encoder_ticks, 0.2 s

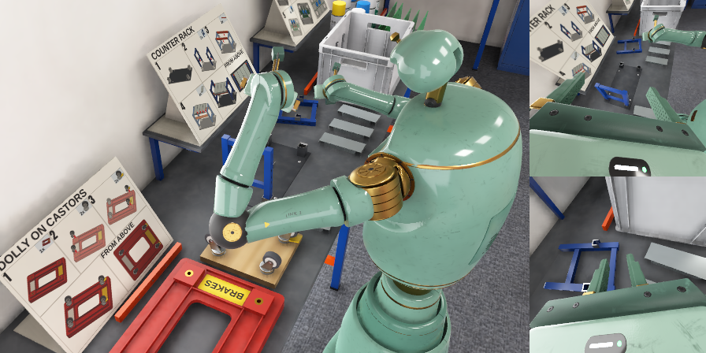R joints 44 37 -35 97 33 -112 -73, 607 -405 124, 55 -60 -59, -73 -68 2, 32. L joints 78 52 -15 131 -119 109 -36, 412 182 461, 54 -64 -54, -84 -43 -33, 110. Torso joints 305. Base. Camera -228 993 1074, 48 -60 -64, -77 -63 1
2548,2468,1651,3147,2423,777,1218,32,2930,2644,1880,3535,693,3284,1643,110,305,0,0,2048

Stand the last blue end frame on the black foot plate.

2615,2380,1627,2998,2358,771,1266,32,2929,2644,1881,3535,694,3283,1643,110,305,0,0,2048
